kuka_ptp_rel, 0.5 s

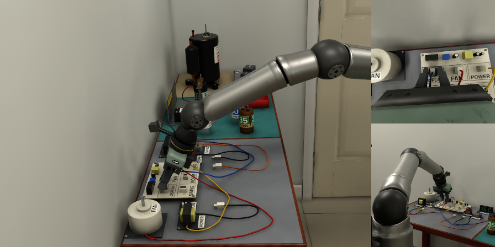R joints -30 68 -27 51 22 38 10, 808 226 44, 47 0 -88, 1 -100 0, 25. Torso joints 475. Camera 589 1291 700, 12 -91 -41, -99 -9 -8

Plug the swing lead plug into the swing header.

PTP_REL {A1 -1.05, A2 -4.79, A3 0.17, A4 6.06, A5 -0.42, A6 -1.14, A7 -1.28}
